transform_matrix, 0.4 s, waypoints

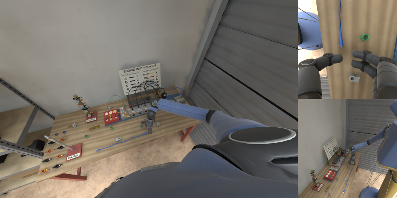R 546 -167 64, 3 11 -99, 99 -10 2, 23, tips 0 -24 158, 15 22 160, -15 22 160. Base. Camera 129 -33 1012, 62 -21 -75, -33 -94 0
matrix: 0.099 0.995 0.030 0.546 0.989 -0.102 0.108 -0.167 0.111 0.018 -0.994 0.064; gripper: 0.023; thumb: 0.000 -0.024 0.158; index: 0.015 0.022 0.160; middle: -0.015 0.022 0.160
base: 0.000 0.000 0.000

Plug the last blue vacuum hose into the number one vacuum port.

matrix: 0.006 1.000 0.005 0.530 1.000 -0.006 0.004 -0.136 0.004 0.005 -1.000 0.057; index: 0.015 0.021 0.160
